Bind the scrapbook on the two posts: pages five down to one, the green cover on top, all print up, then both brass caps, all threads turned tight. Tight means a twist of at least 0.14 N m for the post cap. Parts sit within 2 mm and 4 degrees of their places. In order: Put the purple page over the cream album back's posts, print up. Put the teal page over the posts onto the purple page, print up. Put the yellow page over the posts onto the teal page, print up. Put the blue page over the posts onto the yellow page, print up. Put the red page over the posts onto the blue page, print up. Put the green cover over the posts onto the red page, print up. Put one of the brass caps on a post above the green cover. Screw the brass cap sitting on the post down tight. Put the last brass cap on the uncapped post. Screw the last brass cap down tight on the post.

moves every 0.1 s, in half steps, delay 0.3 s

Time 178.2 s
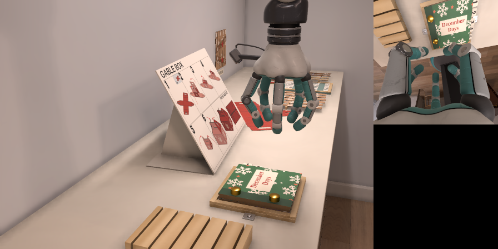C519 R546560430500600501600500503059t500462646i536488646m522531647r478530647l464488646e606416418

done
